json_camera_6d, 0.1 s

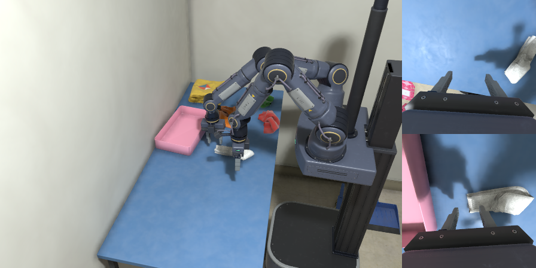R 70 34 1777, 12 81 58, 95 7 -29, 49. L 157 117 1529, 3 80 60, 10 -60 79, 78. Base. Camera 1159, -3 -80 -60
{"right": {"position": [0.070, 0.034, 1.777], "rotation": [0.273, -0.588, 0.761, 0.955, 0.070, -0.289], "gripper": 0.049}, "left": {"position": [0.157, 0.117, 1.529], "rotation": [-0.994, -0.036, 0.101, 0.102, -0.604, 0.790], "gripper": 0.078}, "base": [0.000, 0.000, 0.000]}

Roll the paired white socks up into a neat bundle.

{"right": {"position": [0.070, 0.036, 1.779], "rotation": [0.274, -0.588, 0.761, 0.955, 0.070, -0.289], "gripper": 0.049}, "left": {"position": [0.157, 0.116, 1.529], "rotation": [-0.994, -0.036, 0.101, 0.102, -0.604, 0.790], "gripper": 0.078}, "base": [0.000, 0.000, 0.000]}
